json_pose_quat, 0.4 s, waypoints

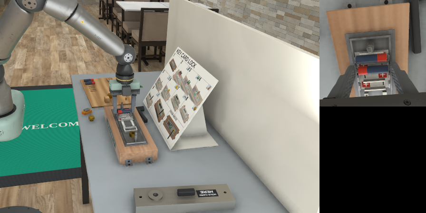R 530 -139 72, -1 0 -100, 100 0 -1, 59. Base. Camera 286 -1308 656, 29 86 -43, 96 -29 6
{"arm": {"position": [0.530, -0.139, 0.072], "rotation": [0.002, -0.709, -0.706, 0.001], "gripper": 0.059}, "base": [0.000, 0.000, 0.000]}

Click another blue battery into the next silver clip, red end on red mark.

{"arm": {"position": [0.530, -0.139, 0.083], "rotation": [0.002, -0.708, -0.706, 0.001]}}
